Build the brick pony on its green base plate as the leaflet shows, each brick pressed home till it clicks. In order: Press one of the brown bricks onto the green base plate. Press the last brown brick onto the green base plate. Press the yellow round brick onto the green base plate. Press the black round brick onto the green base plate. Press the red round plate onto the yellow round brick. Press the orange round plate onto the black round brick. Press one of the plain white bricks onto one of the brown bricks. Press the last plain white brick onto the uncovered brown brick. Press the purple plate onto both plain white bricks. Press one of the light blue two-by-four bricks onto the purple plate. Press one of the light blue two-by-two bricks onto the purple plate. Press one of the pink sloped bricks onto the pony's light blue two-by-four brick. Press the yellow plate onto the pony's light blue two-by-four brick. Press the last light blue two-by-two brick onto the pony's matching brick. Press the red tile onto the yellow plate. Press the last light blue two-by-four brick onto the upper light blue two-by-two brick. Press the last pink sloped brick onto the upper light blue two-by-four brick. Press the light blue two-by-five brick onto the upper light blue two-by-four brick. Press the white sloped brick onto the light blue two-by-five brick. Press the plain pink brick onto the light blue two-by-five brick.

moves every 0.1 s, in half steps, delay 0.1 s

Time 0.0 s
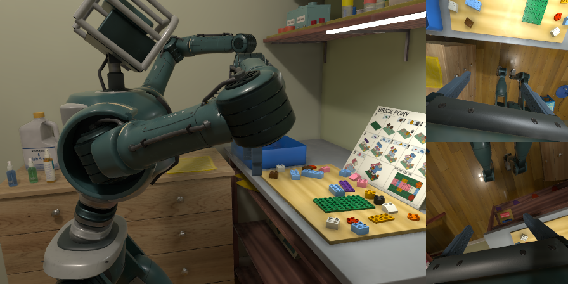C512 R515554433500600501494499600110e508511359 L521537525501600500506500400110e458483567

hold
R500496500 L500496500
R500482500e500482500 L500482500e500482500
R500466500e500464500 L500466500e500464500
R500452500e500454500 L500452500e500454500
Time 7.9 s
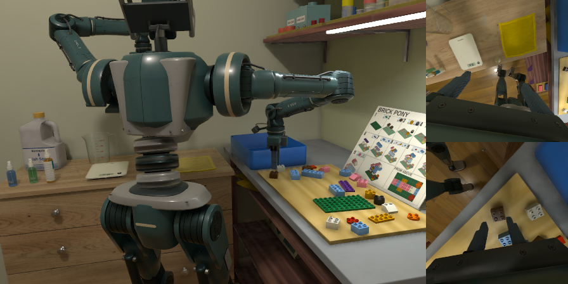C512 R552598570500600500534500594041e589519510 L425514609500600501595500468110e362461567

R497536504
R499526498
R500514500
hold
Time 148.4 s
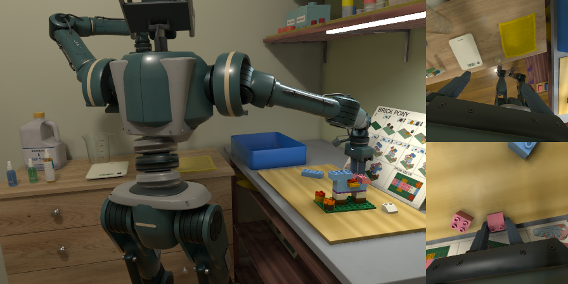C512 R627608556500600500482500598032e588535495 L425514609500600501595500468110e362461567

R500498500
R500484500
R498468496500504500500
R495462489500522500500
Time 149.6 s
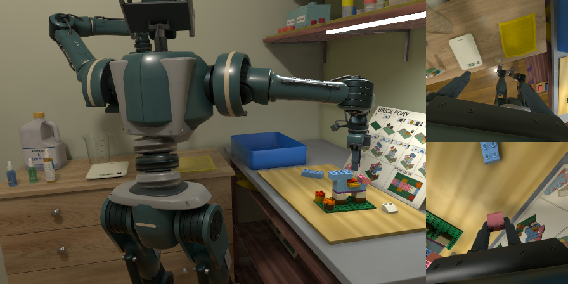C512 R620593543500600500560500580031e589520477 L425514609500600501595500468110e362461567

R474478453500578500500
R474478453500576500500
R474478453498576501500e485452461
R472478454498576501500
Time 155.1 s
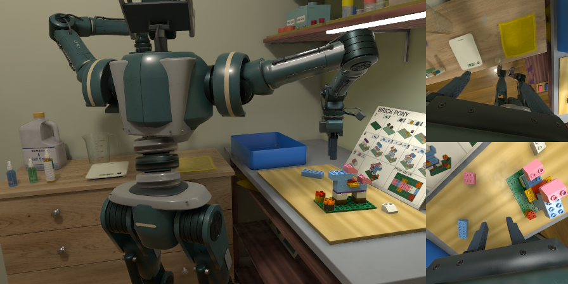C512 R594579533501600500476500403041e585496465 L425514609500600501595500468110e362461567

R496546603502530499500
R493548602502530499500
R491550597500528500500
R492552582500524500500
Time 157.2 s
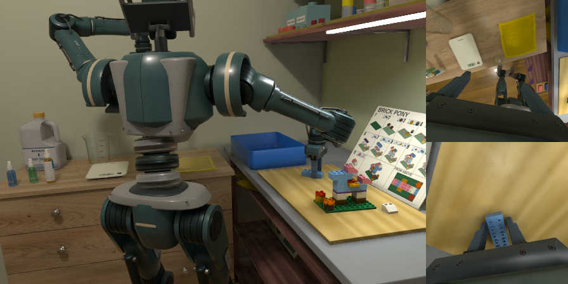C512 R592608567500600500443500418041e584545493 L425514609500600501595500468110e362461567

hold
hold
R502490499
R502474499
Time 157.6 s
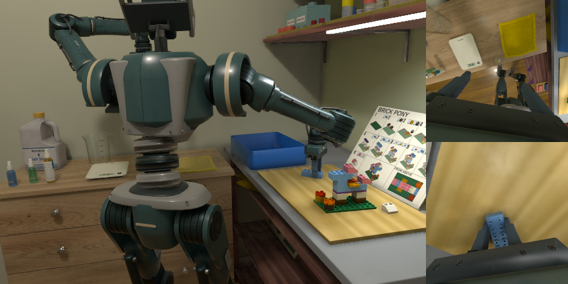C512 R592608567500600500443500418031e584545493 L425514609500600501595500468110e362461567

R500456487500496500500
R495444464500486500500
R494440436500478500500
R495440415500474500500
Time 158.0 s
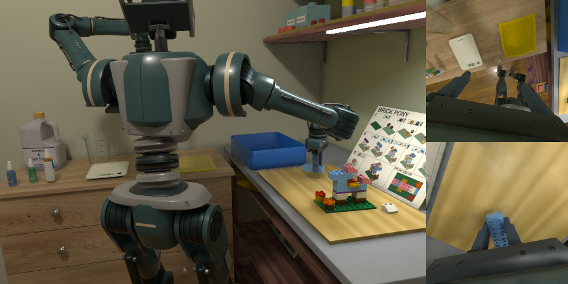C512 R592598562500600500448501415031e587537485 L425514609500600501595500468110e362461567

R493444403498472501500
R491446397499470503500
R489448398499470503500e485316436
R490448395499470503500e464322447
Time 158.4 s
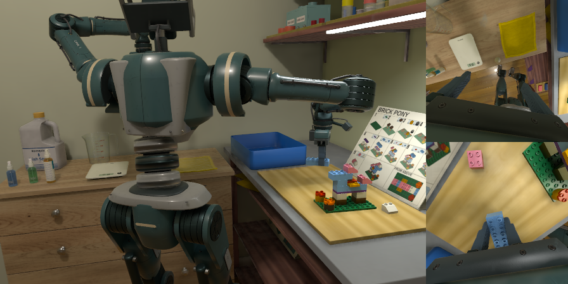C512 R591588545501600500464500407031e589515472 L425514609500600501595500468110e362461567

R491448395501470502500e444348448
R491448395501470502500
R490452395498470501500
R491458395498470501500
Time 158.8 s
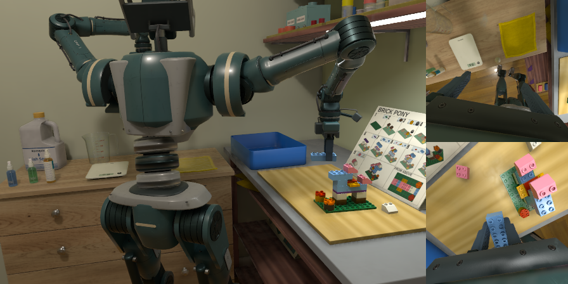C512 R589577523500600501486501401031e578482460 L425514609500600501595500468110e362461567

R492478401500472500500
R492506414500476500500
R494526440498480501500
R499534471498488501500
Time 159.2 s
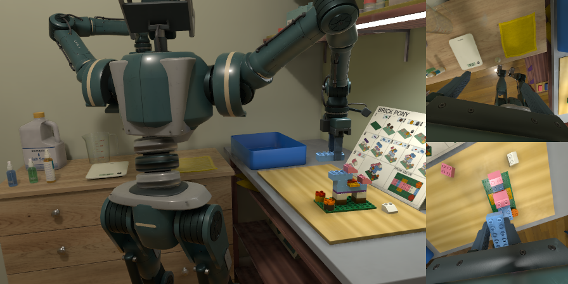C512 R587573503500600501505501400031e564470450 L425514609500600501595500468110e362461567

R501528493
R500518500500498500500
hold
hold
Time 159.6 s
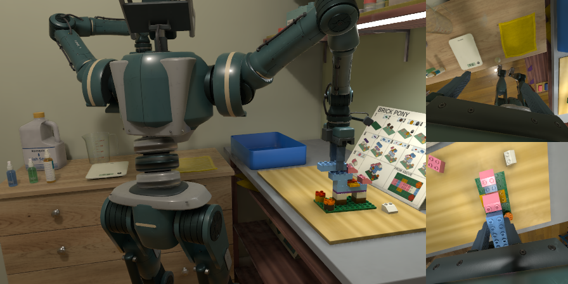C512 R587578499500600500511500401031e565471450 L425514609500600501595500468110e362461567

hold
R504506500
R508510498500498500500
R508510498
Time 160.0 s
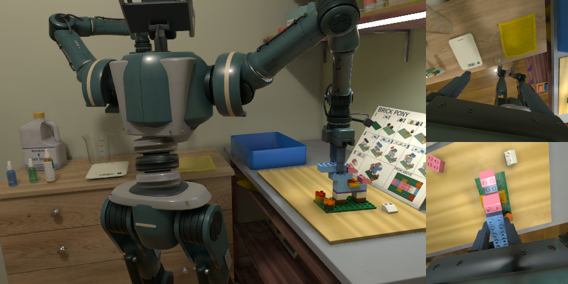C512 R588580499500600500512500401031e566471451 L425514609500600501595500468110e362461567

R503506501
R501508502
R500510500
hold
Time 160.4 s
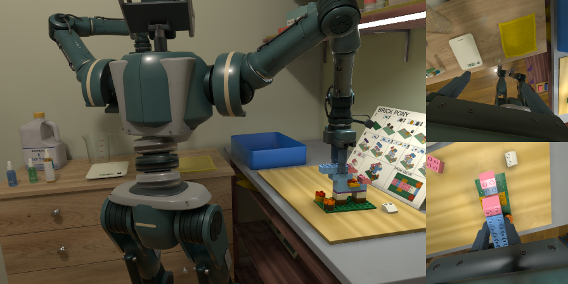C512 R588580499500600501512500401031e566472451 L425514609500600501595500468110e362461567

R500512500
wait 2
R500522500
R500532500
R500536500
R500530500
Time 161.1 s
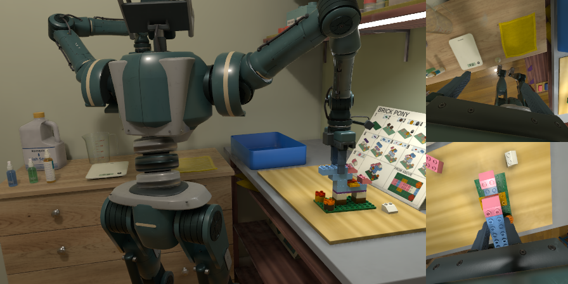C512 R588581499501600500512500401031e567472451 L424514609501600501595500468110e362461567

R500520500e508514498
R500508500
R500506500
hold
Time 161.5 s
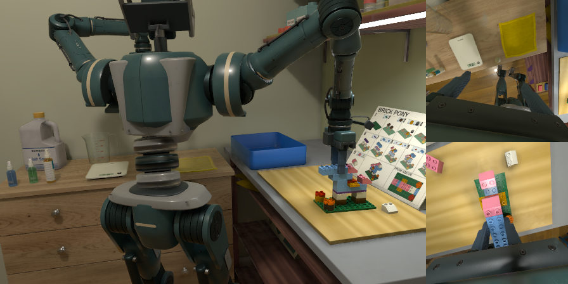C512 R588581499500600500512500401031e567473450 L425514609500600501595500468110e362461567

hold
hold
R502500499
hold
hold
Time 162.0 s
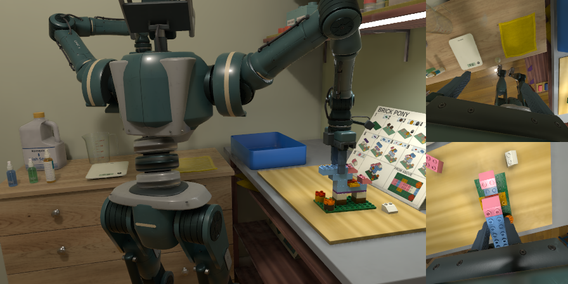C512 R588581499500600500512500401031e567473450 L425514609500600501595500468110e362461567

hold
R498502501500500500510
hold
hold
hold
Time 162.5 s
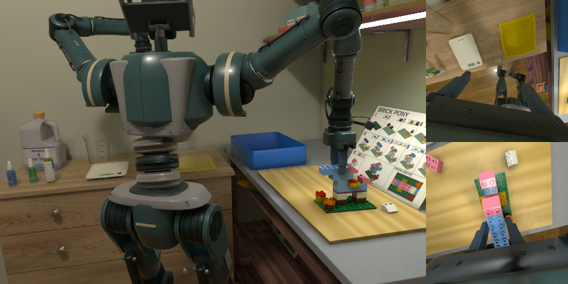C512 R588581499500600500512500401041e567473451 L425514609500600501595500468110e362461567

R500498500
R500488500
R501472502500498500500
R512456496500482500500
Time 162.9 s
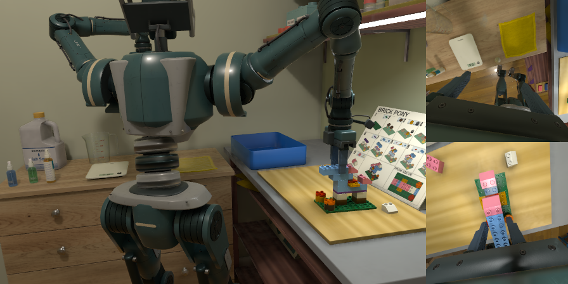C512 R588579499500600500512500401041e566472450 L425514609500600501595500468110e362461567

R527446491500458500500
R553456480500438500500
R577476470501426502500
R590500466501420502500e518546482
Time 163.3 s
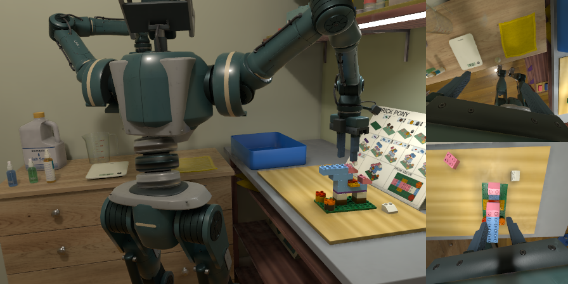C512 R596570496500600500544500410041e561471446 L425514609500600501595500468110e362461567

R592518465500418500500e529554492
R582540467500418500500
R571558471500418500500
R554576479500418500500
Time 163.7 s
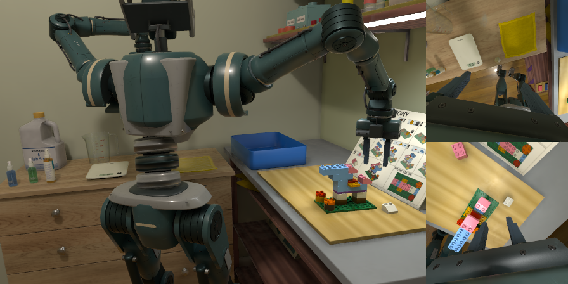C512 R614575489499600500586501449041e566481444 L425514609500600501595500468110e362461567

R539588485500418500500
R524588490499424498500
R514580493499434498500
R505562497500454500500
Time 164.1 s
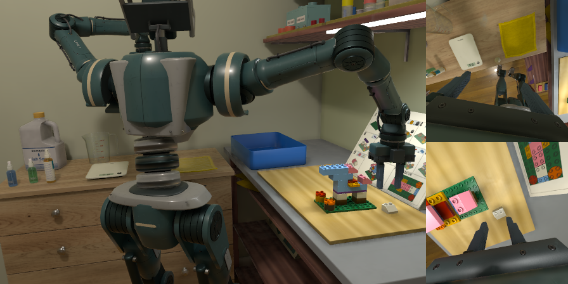C512 R621593486500600500600500503041e574491448 L425514609500600501595500468110e362461567

R500544500500474500500
R500526500
R500512500500496500500
R500504500
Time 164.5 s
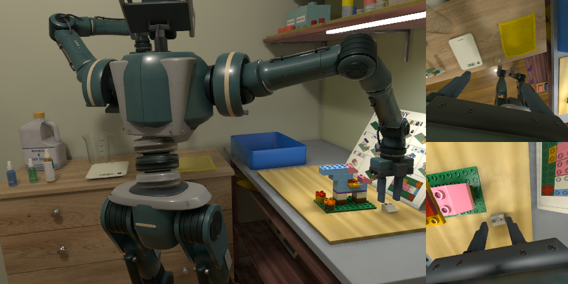C512 R622601486500600500598500519041e578496451 L425514609500600501595500468110e362461567

hold
R500500500
hold
R500502500
R502518499
R504536498
R504536500
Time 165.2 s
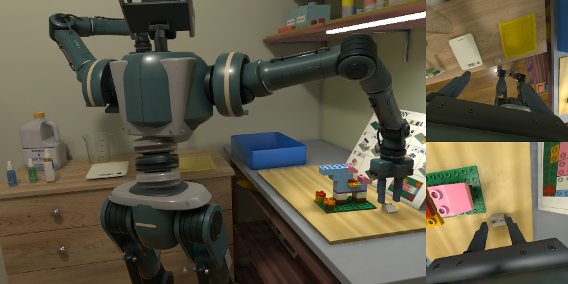C512 R622603486500600500598500520041e579497452 L425514609500600501595500468110e362461567

R502520499
R500506500
hold
hold
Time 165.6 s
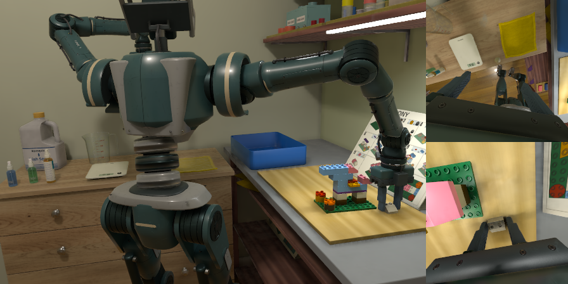C512 R623607486499600500598501520041e580500454 L425514609500600501595500468110e362461567

R500500500500500500460
hold
hold
hold
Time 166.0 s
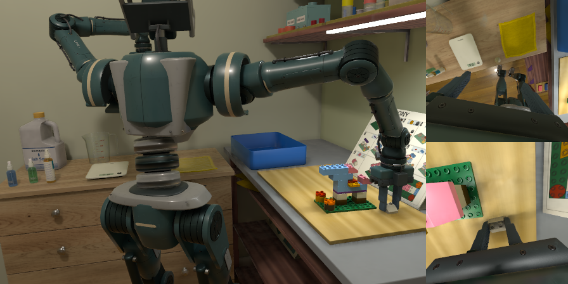C512 R623607486500600500598501520031e580500454 L425514609500600501595500468110e362461567

hold
R500486500500502500500
R500468500500506500500e486488482
R498446501500522500500e481480476
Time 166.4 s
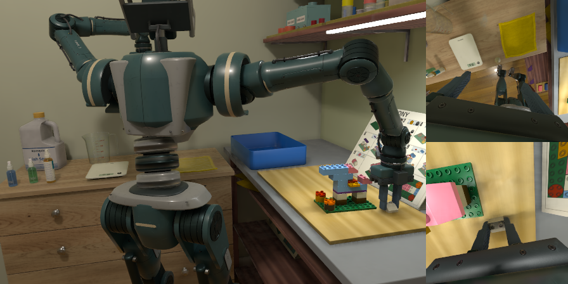C512 R623606486500600500598500519031e580499454 L425514609500600501595500468110e362461567

R496428502499542498500
R488410504499562498500
R481400507500574500500
R466398513500580500500
